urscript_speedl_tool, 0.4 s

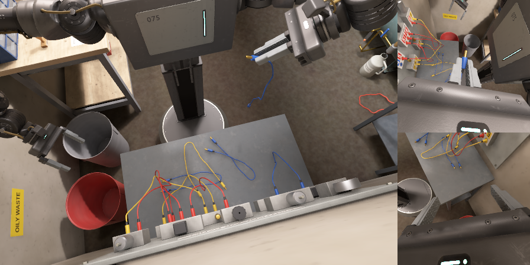R -483 788 204, 66 68 -31, -9 -34 -94, 110. L 123 445 340, -78 62 -5, -6 0 100, 10. Base. Camera 1078, -4 94 33, 100 4 0

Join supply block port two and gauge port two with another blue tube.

speedl(in_tool([0.091, 0.008, 0.113, 0.33, -0.63, 0.57]), a=5) # right
rq_move(93) # right
speedl(in_tool([0.159, -0.047, 0.147, 0.22, 0.01, -0.16]), a=5) # left
rq_move(255) # left
set_base([0.000, 0.000, 0.000])
